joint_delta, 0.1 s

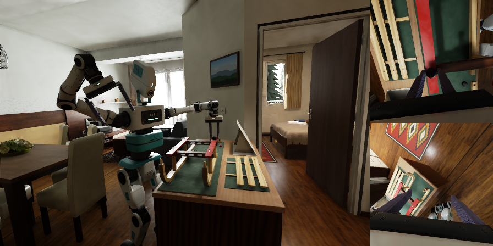R joints -6 116 33 78 -49 101 -129, 408 -435 445, 26 32 -91, -60 -69 -42, 128. L joints 101 52 -93 90 -84 97 151, 499 307 200, 0 1 -100, -92 -38 0, 41. Torso joints 381. Base. Camera 1106 -858 504, -60 79 -14, 80 60 -5

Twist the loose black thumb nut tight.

L500500500500500500499460 B500500500
